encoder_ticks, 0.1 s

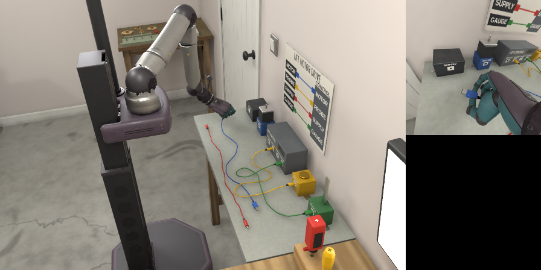R joints -47 65 2 108 64 -42 28, 448 285 61, 26 34 -90, 79 -61 0, 4, tips 18 33 106, 20 60 108, 7 45 62, -10 43 56, -22 42 50. Torso joints 827. Base. Camera 83 -1287 1044, 12 82 -56, 98 -19 -7
1508,2787,2069,3277,2775,1575,2368,4,18,33,106,20,60,108,7,45,62,-10,43,56,-22,42,50,827,0,0,2048

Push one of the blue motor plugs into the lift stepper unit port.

1529,2784,2069,3249,2943,1568,2307,0,19,39,102,20,51,103,7,46,62,-10,43,56,-22,42,51,827,0,0,2048
